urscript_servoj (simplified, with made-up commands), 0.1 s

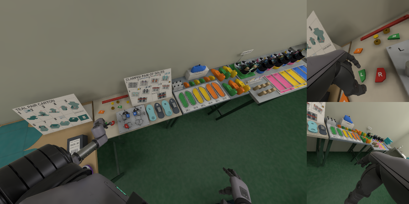R joints -51 58 134 2 -45 57, 296 -373 251, 0 0 -100, 100 0 0, 96, tips 15 -12 123, 26 105 124, 5 106 125, -16 106 122, -40 102 103. L joints -38 24 91 -23 -51 104, 172 512 47, 1 -1 -100, -29 -96 1, 33, tips 15 -14 124, 23 -79 126, 5 -43 74, -11 -40 66, -27 -37 59. Torso joints 657. Base. Head 32 64. Camera 213 33 949, 37 23 -90, 53 -85 0
right: servoj([-0.8928, 1.0179, 2.3313, 0.0378, -0.7778, 0.9903])
right: rq_move(0)
right: set_thumb([0.015, -0.012, 0.123])
right: set_index([0.026, 0.105, 0.124])
right: set_middle([0.005, 0.106, 0.125])
right: set_ring([-0.016, 0.106, 0.122])
right: set_little([-0.040, 0.102, 0.103])
left: servoj([-0.6709, 0.4272, 1.5916, -0.4009, -0.8973, 1.8156])
left: rq_move(168)
left: set_thumb([0.015, -0.014, 0.124])
left: set_index([0.023, -0.079, 0.126])
left: set_middle([0.005, -0.043, 0.074])
left: set_ring([-0.011, -0.040, 0.066])
left: set_little([-0.027, -0.037, 0.059])
set_torso([0.657])
set_base([0.000, 0.000, 0.0000])
set_head([0.5571, 1.1156])

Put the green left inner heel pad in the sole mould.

right: servoj([-0.8934, 1.0187, 2.3310, 0.0387, -0.7773, 0.9908])
left: servoj([-0.5927, 0.4150, 1.5012, -0.3652, -0.9796, 1.9119])
left: rq_move(169)
left: set_thumb([0.014, -0.013, 0.124])
left: set_index([0.024, -0.079, 0.126])
left: set_ring([-0.011, -0.040, 0.065])
left: set_little([-0.027, -0.037, 0.060])
set_base([0.000, 0.000, -0.0001])
